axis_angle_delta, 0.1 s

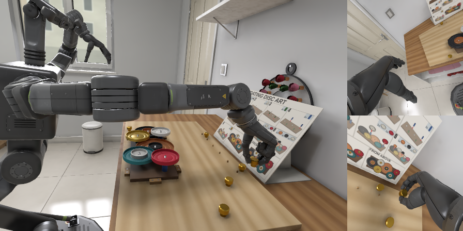R 639 -545 97, 0 0 -100, 91 -41 0, 19, tips 16 29 124, 24 63 125, 6 64 125, -10 42 56, -22 41 51. L 281 247 348, 0 0 -100, -100 0 0, 96, tips 15 12 123, 21 -106 124, 4 -106 125, -13 -107 122, -28 -104 102. Base. Camera 158 -883 372, 46 84 -27, 89 -46 7

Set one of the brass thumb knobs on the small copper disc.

right position: -1.8 4.4 2.8; rotation: 0.10 0.99 -0.10 0.2; gripper: 0.4; thumb: 0.1 1.3 -0.4; index: -0.1 -0.7 -0.2; middle: 0.0 -0.6 -0.2; ring: 0.0 0.2 -0.1; little: 0.0 0.0 0.0
left position: 0.0 0.0 0.0; rotation: -0.34 -0.94 -0.01 0.1
base: 0.0 0.0 0.0
